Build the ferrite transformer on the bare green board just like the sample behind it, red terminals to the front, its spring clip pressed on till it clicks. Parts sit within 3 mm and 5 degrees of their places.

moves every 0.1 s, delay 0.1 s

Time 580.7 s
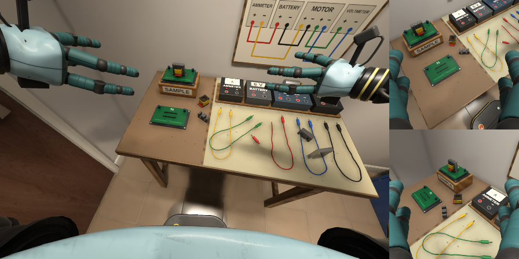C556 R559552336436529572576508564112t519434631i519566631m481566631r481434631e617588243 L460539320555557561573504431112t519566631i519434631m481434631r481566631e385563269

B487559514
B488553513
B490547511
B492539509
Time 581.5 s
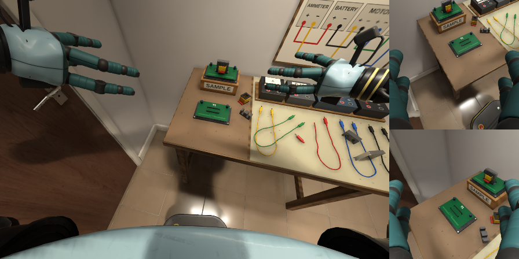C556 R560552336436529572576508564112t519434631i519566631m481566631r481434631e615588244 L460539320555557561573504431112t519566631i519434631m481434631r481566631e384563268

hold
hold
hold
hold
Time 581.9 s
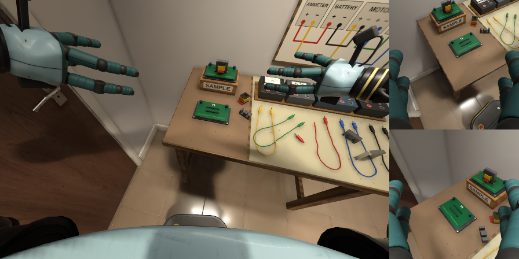C556 R559552336436529572576508564112t519434631i519566631m481566631r481434631e613588243 L459539320554557561573505431112t519566631i519434631m481434631r481566631e381563267

hold
hold
hold
hold
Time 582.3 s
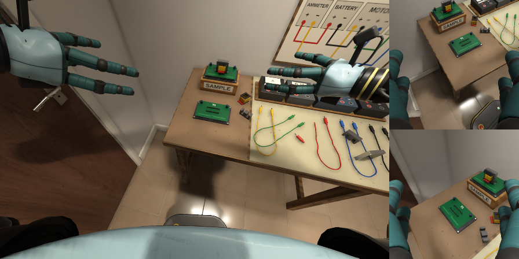C556 R559552336436529572576508564112t519434631i519566631m481566631r481434631e613588243 L460539320555557561573504431112t519566631i519434631m481434631r481566631e382563268

R498497499499500503500
R494494501498500509500
R490489503495500518500e497503504
R486483505492500528500e496504505
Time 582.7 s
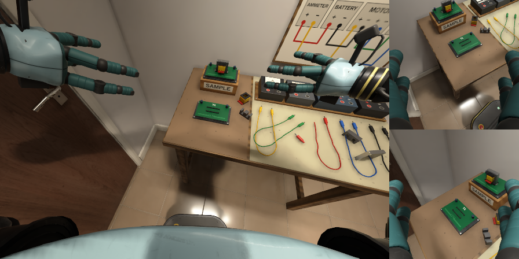C556 R558551336435526571576513564112t519434631i519566631m481566631r481434631e613588244 L460539320555557561573504431112t519566631i519434631m481434631r481566631e382563268

R484476507488499539500e494505507
R482470509484498549500e491508510
R482464511479496559500e489510512
R485459513473493567500e487511514
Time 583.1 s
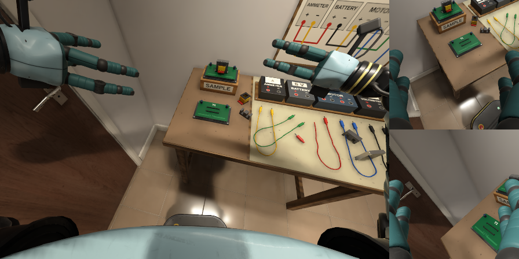C556 R553543339427506568561551560112t519434631i519566631m481566631r481434631e611590246 L460539320555557561573504431112t519566631i519434631m481434631r481566631e382563268

R490455516468489576500e484511517
R497455521463484583500e482512519
R505459526459479589500e480512521
R512466533456474594500e478511523
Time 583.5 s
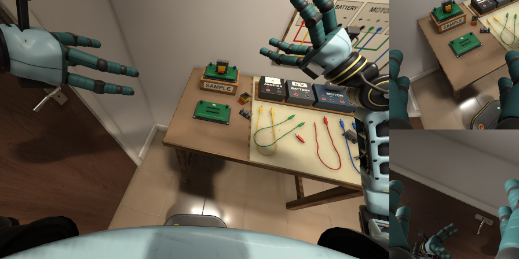C556 R550528344430469564491593536112t519434631i519566631m481566631r481434631e607592251 L460539320554557561573504431112t519566631i519434631m481434631r481566631e382563268

R518477540454469598500e477510524
R520491547453466602500e475509526
R519509553453464604500e474507527
R515528557454464606500e474505527
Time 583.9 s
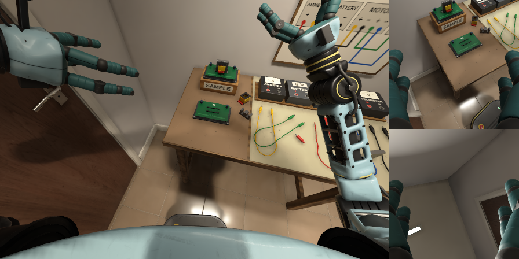C556 R555520357460440569409537480112t519434631i519566631m481566631r481434631e601596259 L460539320554557561573505431112t519566631i519434631m481434631r481566631e382563268

R507546557457466606500e474503527
R497562554460471605500e475500527
R487575547462478602500e475498527
R480583538464486599500e474497527
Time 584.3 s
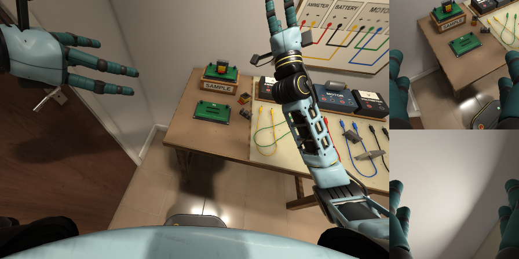C556 R559534376497453588449425458112t519434631i519566631m481566631r481434631e592597267 L460539320554557561573504431112t519566631i519434631m481434631r481566631e382563267

R481583527468497594500e471497526
R490577515473509590500e467498524
R505566504479522586500e461499522
R519556493484533581500e455501518
